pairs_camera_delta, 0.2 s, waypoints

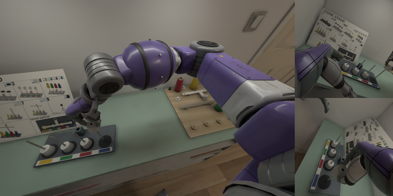R -199 91 348, -1 70 72, -100 -6 5, 17, tips 15 24 124, 15 67 126, 6 45 63, -10 43 56. L -462 262 184, 73 1 69, 55 60 -58, 96, tips 15 12 123, 21 -106 124, 4 -106 125, -13 -107 122. Base. Head -29 46. Camera 490, 0 -70 -72

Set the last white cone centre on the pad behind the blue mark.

R: position x=+0 y=+2 z=+3 rotation rx=+0.0 ry=-0.1 rz=+0.0 grip=-15 thumb thumb_x=+1 thumb_y=+12 thumb_z=-2 index index_x=+2 index_y=-12 index_z=-3 middle middle_x=+0 middle_y=-1 middle_z=+1 ring ring_x=+0 ring_y=+0 ring_z=+0 | L: position x=+0 y=+0 z=+0 | base forward=+0 left=+0 turn_left=+0.0 | head pan=+0.1 tilt=+0.0
